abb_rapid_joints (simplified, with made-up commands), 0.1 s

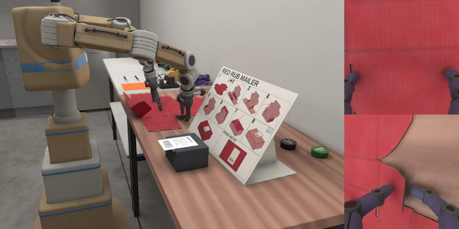R joints 84 24 -109 57 -45 25 -139, 517 -180 24, 9 47 -88, 3 -88 -47, 27, tips 0 -23 146, 0 21 147. L joints 87 -8 -111 65 -66 -6 -107, 444 37 15, 19 -1 -98, -2 -100 1, 126, tips 0 76 146, 0 -75 146. Torso joints 547. Base. Camera 95 -1381 502, 27 90 -35, 96 -29 0
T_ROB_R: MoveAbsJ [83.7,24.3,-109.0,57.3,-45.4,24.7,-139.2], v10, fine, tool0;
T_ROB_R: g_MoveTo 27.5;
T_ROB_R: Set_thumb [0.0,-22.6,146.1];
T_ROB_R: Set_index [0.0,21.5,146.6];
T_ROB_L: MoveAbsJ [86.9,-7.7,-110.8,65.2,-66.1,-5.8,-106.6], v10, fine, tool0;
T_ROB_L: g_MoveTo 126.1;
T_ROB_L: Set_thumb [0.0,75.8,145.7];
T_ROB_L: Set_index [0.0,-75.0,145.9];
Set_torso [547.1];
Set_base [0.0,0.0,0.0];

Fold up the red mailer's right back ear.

T_ROB_R: MoveAbsJ [83.8,23.1,-108.6,57.4,-45.6,24.0,-138.1], v80, fine, tool0;
T_ROB_R: g_MoveTo 27.9;
T_ROB_R: Set_thumb [0.0,-22.8,145.6];
T_ROB_R: Set_index [0.0,22.1,147.0];
T_ROB_L: MoveAbsJ [85.5,-8.8,-112.1,63.0,-65.4,-5.6,-107.6], v100, fine, tool0;
T_ROB_L: g_MoveTo 119.1;
T_ROB_L: Set_thumb [0.0,68.1,148.8];
T_ROB_L: Set_index [0.0,-63.6,150.4];
Set_base [-0.1,0.1,0.0];
